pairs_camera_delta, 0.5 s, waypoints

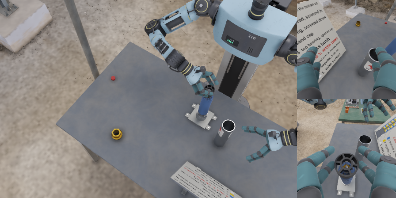R 286 -46 1308, 77 59 24, -48 79 -39, 45, tips 19 -31 131, 19 31 131, -19 31 131, -19 -32 131. L 422 189 1209, -85 22 48, 2 -89 45, 112, tips 19 66 131, 19 -66 131, -19 -66 131, -19 66 131. Base. Camera 1477, -3 -45 -89

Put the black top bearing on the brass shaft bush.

R: position x=+4 y=+19 z=+35 rotation rx=+0.0 ry=+0.1 rz=+0.0 thumb thumb_x=+0 thumb_y=+0 thumb_z=+0 index index_x=+0 index_y=-1 index_z=+0 middle middle_x=+0 middle_y=-13 middle_z=-2 ring ring_x=+0 ring_y=+13 ring_z=-2 | L: position x=+0 y=+0 z=+0 | base forward=+0 left=+0 turn_left=+0.0
